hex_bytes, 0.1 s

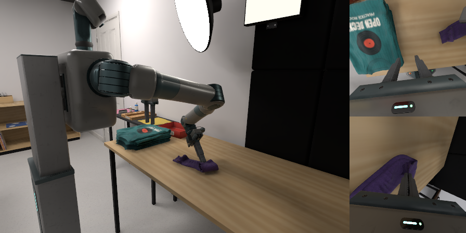R 154 469 982, 29 68 -68, 27 -73 -62, 2. L -158 314 1223, 0 100 0, 65 0 -76, 51. Base. Camera 512, 0 22 97, 100 0 0

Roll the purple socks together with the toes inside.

800800800800800800F978008008008008008009AF800800800
